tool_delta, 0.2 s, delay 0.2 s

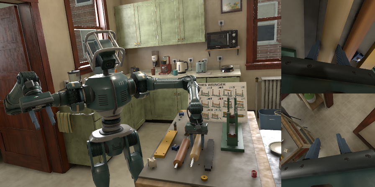R -383 268 789, 41 76 -50, -77 0 -63, 45. L 249 578 1113, 0 100 0, -93 0 36, 43. Base. Camera 655, -2 23 97, 100 10 0

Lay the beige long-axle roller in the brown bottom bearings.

R500500499 L446465399500500500492 B500500500
